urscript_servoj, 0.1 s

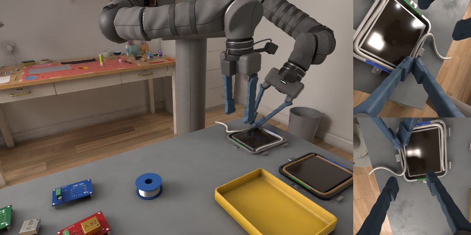R joints 72 16 -76 80 111 -111 -10, 564 -10 83, -2 9 -100, 95 31 1, 54. L joints 50 35 -61 94 -122 84 -26, 525 63 25, -2 -54 -84, -73 -56 38, 0. Camera 1094 -279 335, -89 16 -42, 19 98 -3
servoj([1.2561, 0.2732, -1.3315, 1.3973, 1.9422, -1.9406, -0.1828]) # right
rq_move(143) # right
servoj([0.8705, 0.6174, -1.0640, 1.6348, -2.1370, 1.4693, -0.4565]) # left
rq_move(255) # left

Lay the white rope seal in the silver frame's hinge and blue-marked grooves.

servoj([1.3501, 0.2510, -1.3680, 1.3325, 2.0106, -2.0387, -0.1447]) # right
rq_move(62) # right
servoj([0.8690, 0.6163, -1.0651, 1.6325, -2.1378, 1.4675, -0.4579]) # left
